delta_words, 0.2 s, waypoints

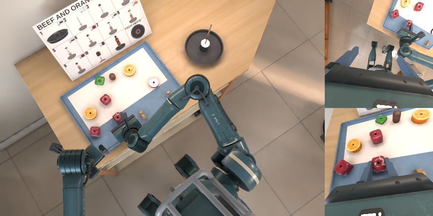R -183 1284 256, -46 67 58, 79 0 62, 34. L -218 987 45, 0 100 0, 69 0 73, 110. Base. Camera 2153, 0 97 23, 100 0 0

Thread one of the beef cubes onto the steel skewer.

R right 1 up 21 away 2 tipaway 0 close 4 B500500500
